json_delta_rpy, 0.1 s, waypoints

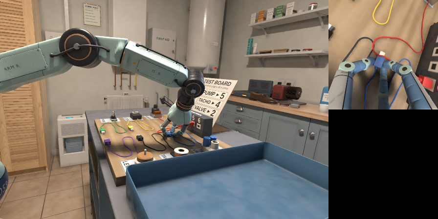R 625 -71 865, 3 52 -85, 100 -1 3, 15, tips 0 -31 147, 8 4 147, -5 4 148. Base. Camera 278 -703 1116, 42 88 -21, 90 -42 5

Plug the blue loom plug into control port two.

{"arm": {"position": {"x": 0.1, "y": -9.2, "z": 1.3}, "rotation": {"roll": 0.1, "pitch": -0.5, "yaw": 0.0}, "grip": 0.04, "thumb": {"thumb_x": 0.0, "thumb_y": 6.9, "thumb_z": -2.1}, "index": {"index_x": -8.9, "index_y": -4.4, "index_z": -5.3}, "middle": {"middle_x": 9.6, "middle_y": -6.2, "middle_z": -6.1}}, "base": {"forward": -0.4, "left": -0.4, "turn_left": 0.0}}
